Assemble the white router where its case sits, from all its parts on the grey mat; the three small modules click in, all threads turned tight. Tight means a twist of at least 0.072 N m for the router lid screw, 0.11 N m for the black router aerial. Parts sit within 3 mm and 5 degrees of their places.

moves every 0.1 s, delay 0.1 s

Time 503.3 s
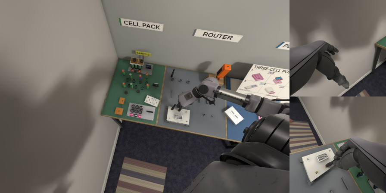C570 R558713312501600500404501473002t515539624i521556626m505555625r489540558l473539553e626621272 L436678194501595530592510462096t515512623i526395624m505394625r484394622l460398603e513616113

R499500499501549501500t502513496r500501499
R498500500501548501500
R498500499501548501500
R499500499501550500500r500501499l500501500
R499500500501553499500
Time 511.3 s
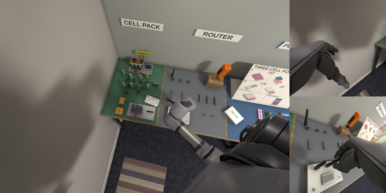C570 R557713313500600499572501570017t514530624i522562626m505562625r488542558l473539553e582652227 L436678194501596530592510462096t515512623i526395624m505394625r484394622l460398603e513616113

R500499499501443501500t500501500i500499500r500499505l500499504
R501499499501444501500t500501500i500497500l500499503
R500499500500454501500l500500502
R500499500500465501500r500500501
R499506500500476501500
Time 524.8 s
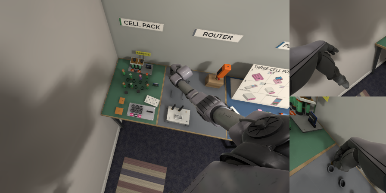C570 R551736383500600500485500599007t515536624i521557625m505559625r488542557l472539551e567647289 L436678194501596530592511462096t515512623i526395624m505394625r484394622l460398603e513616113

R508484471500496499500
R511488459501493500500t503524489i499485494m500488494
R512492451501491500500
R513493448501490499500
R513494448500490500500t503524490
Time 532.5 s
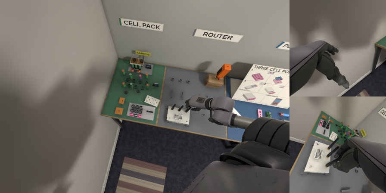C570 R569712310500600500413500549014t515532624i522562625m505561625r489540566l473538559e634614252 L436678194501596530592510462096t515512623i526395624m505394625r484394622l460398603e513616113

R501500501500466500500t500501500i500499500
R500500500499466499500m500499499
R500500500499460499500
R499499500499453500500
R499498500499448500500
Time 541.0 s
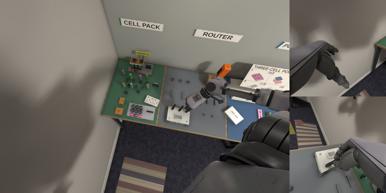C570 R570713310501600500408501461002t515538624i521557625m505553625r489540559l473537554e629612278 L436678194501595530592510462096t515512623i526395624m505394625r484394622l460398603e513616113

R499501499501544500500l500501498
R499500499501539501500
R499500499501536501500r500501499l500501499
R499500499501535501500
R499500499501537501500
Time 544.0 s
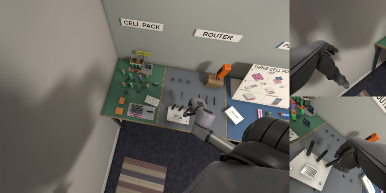C570 R569713310501600500510500600014t515533624i522562625m505561625r489540561l473538555e611636225 L436678194501596530592510462096t515512623i526395624m505394625r484394622l460398603e513616113

R501500499500442501500l500500504
R501499500500446501500r500500502
R500499501500453501500t500499500
R500499501500461501500r500500501
R500499500500464501500
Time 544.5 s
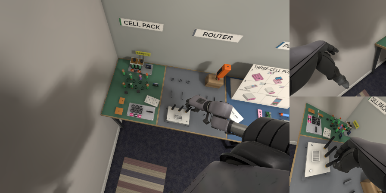C570 R569713310500600500427500568014t514532624i522561625m505562625r489540565l473538560e631619243 L436678194501595530592510462096t515512623i526395624m505394625r484394622l460398603e513616113

R501500500500465500500
R500500501499465500500
R500500501499465500500
R501499501499462499500
R500499499499459500500
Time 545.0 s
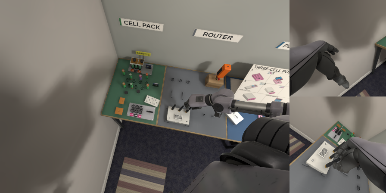C570 R570713310500600501401500513015t514532624i522561625m505562625r489540566l473538560e635607268 L436678194501595530592511462096t515512623i526395624m505394625r484394622l460398603e513616113

R499499499499454500500
R499499500499449501500
R500499500499444500500
R500499501499441499500
R500500501500442499500t501501500m500498500
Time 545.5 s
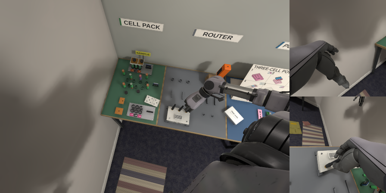C570 R570713310499600501426500432015t514532624i522561625m505562625r489540566l473538560e628614278 L436678194501596530592511462096t515512623i526395624m505394625r484394622l460398603e513616113

R500500501499453499500t501504500i500496500m500495500
R501500500499467498500m500495500
R501500501500482498500t500504500i500496500m500495500
Rt500504500i500496500m500495500
Rt499500500i500496500m500495500
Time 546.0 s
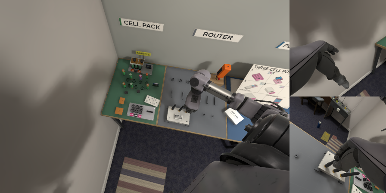C570 R570713310499600500479500402006t515536624i521558625m505556625r489540566l473538560e614633275 L436678194501596530592511462096t515512623i526395624m505394625r484394622l460398603e513616113

Rt500502499i500499499m500499499
Rt501507498i500498499m500499498r500501499l500500499
R500500500500502500500t501510497i500498499m500498498r500500497l500500497
R500500499500510500500i500497499
R500500499500522500500i500495499m500496499r500500497l500500498
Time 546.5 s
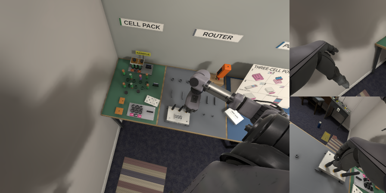C570 R570713310499600500477500403003t515537624i521557625m505554625r489540564l473538558e613633275 L436678194501596530592511462096t515512623i526395624m505394625r484394622l460398603e513616113

R501500499500538500500r500500497l500500498
R501500499500551500500t502509497i500495498m500496498r500500497l500500498
R501500499500558500500t502511497i500495498m500496498r500500497l500500498
R500500500500558501500t502512496m500495497r500501497l500501498
R500500500500554501500i500494498m500495498r500501497l500501498
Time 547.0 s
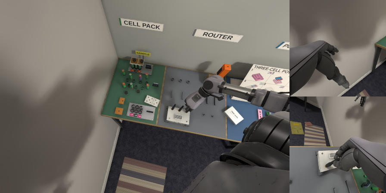C570 R570713310501600500415501447002t515538624i521556625m505553625r489540559l473538554e627616278 L436678194501595530592510462096t515512623i526395624m505394625r484394622l460398603e513616113

R500501500500549501500l500501498
R500501499501545500500
R499501499501539501500r500501499l500501498
R499500498501536501500
R499500500501535501500
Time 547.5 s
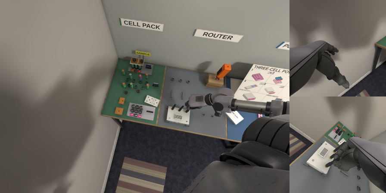C570 R570713310500600499403500524002t515538624i521556625m505553625r488542556l472540551e635606269 L436678194501596530592510462096t515512623i526395624m505394625r484394622l460398603e513616113

R499500499501536500500
R499500499501536500500
R499500500501537500500
R499501500501543500500
R499501500501551500500
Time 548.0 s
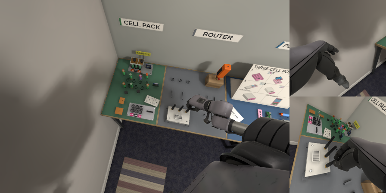C570 R570713310500600499436501577002t515538624i521556625m505553625r488542556l472540551e632618244 L436678194501596530592511462096t515512623i526395624m505394625r484394622l460398603e513616113

R498500500501556500500
R499500501501559500500t503511496i499493497r500501499
R499500501501560499500
R499500501500559499500
R499500501500559499500
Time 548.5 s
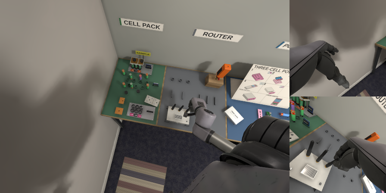C570 R569713310499600500531500595002t515538624i521556625m505553625r488543555l472540551e611636225 L436678194501596529592511462096t515512623i526395624m505394625r484394622l460398603e513616113

R500500501500559499500
R500500500499560499500
R500500500499559500500t503511497i499494498m500496498
R500500500499549499500t501505499i500497499m500498499
R500500500499537499500t499500500i500501500m500501500
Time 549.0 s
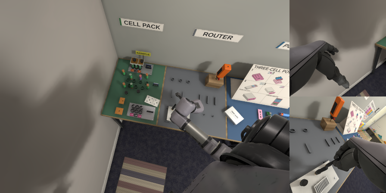C570 R569713310499600501597501523002t515537624i521556625m505553625r488543555l472540551e588651232 L436678194501596530592511462096t515512623i526395624m505394625r484394622l460398603e513616113

R500500500499514499500t500499500
R500500500499492500500m500501500
R500501499499469500500t501499500i500501500
R500501499499453500500t500498500i500502500m500502500
R500500499500443500500t500497500i500503500m500504500
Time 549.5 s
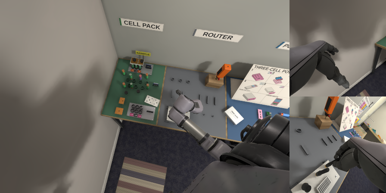C570 R569713310500600500596500529006t515535624i521558625m505554625r488543555l472540551e586652235 L436678194501596530592511462096t515512623i526395624m505394625r484394622l460398603e513616113

R500500499501441500500i500503500
R500499500501441500500t500499500i500501500m500503500r500499502l500499502
R500499499500440500500m500504500r500498506l500499504
R500499499500441501500r500497507l501498505
R500500499500440501500i500501500r500498506l500499505
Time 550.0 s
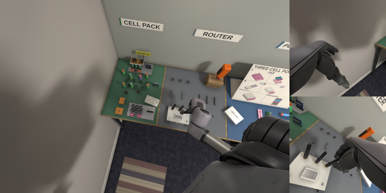C570 R569713310501600499525500597013t515533624i522561625m505560625r488541559l473539554e606639224 L436678194501596530592510462096t515512623i526395624m505394625r484394622l460398603e513616113

R500500499500441501500t500499500r500500505l500499504
R500500500500442501500r500500503l500500503
R500499500500449501500r500500502
R501499501500455501500
R500499500500461501500
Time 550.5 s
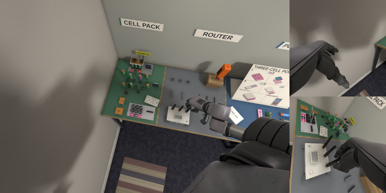C570 R569713309501600500434500575015t515532624i522562625m505561625r489540566l473538559e629621240 L436678194501595530592510462096t515512623i526395624m505394625r484394622l460398603e513616113

R500499501500464501500
R501500500499465500500
R501500501499465500500
R500500500499465500500
R500499500499461500500
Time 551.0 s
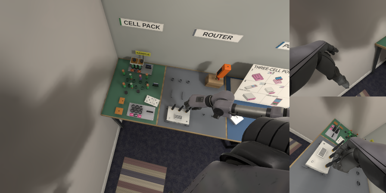C570 R570713310500600501402500522015t515532624i522562625m505561625r489540566l473538559e636609264 L436678194501596530592510462096t515512623i526395624m505394625r484394622l460398603e513616113

R499498500499457500500
R499498501499452500500
R499499500499447500500
R500500500499444500500
R500500501499441499500
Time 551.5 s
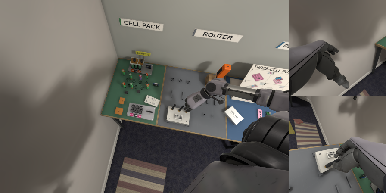C570 R570713310499600501418500443015t515532624i522562625m505561625r489540566l473538559e630612278 L436678194501596530592511462096t515512623i526395624m505394625r484394622l460398603e513616113

R501500501499446499500t500502500i500498500m500498500
R500500501500457499500t500505500i500496500m500495500
R501500500500471498500
R501500500500486498500t500505500i500496500m500495500
Rt500499500i500496500m500495500
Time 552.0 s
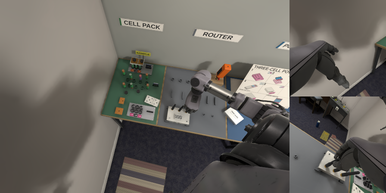C570 R570713310499600500478500402007t515536624i521558625m505557625r489540566l473538559e614632275 L436678194501596530592511462096t515512623i526395624m505394625r484394622l460398603e513616113

Ri500496500m500495500
Rt500503499i500500499m500500499
Rt501510498i500499499m500499499r500500499l500500499
R500500500500504500500t501513496i500498499m500498498r500500497l500500497
R500500500500514500500t501510497i500496499
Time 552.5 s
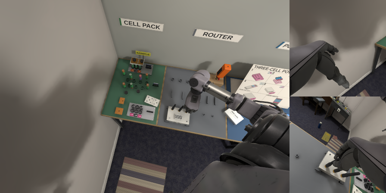C570 R570713310500600500479500402004t515537624i521557625m505555625r489540565l473538559e613634274 L436678194501596530592511462096t515512623i526395624m505394625r484394622l460398603e513616113

R500500500500527500500i500495498m500496498r500500497l500500498
R501501499500542500500i500494498m500495498r500500497l500500498
R500500499500554500500t501510497l500500498
R500500499500560500500t502512496m500495497r500500497l500500498
R500500499500558501500l500501498
